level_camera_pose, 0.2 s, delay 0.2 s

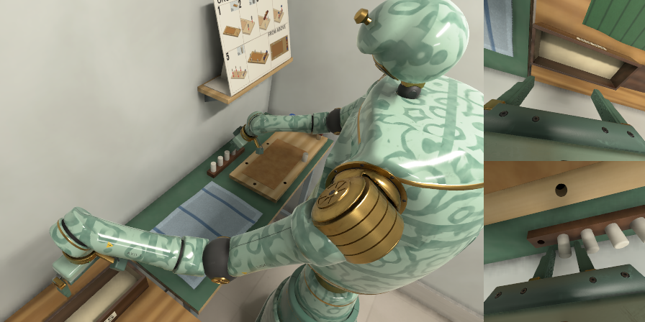R 14 832 1008, -43 85 30, -57 0 -82, 37. L -325 702 366, -22 97 13, -49 1 -87, 110. Base. Camera 882, 4 67 74, 100 -6 0
R504708502457585530443500418037 L419676342478597513451501413110 B500500500

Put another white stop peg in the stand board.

R504708502457585530443500418004
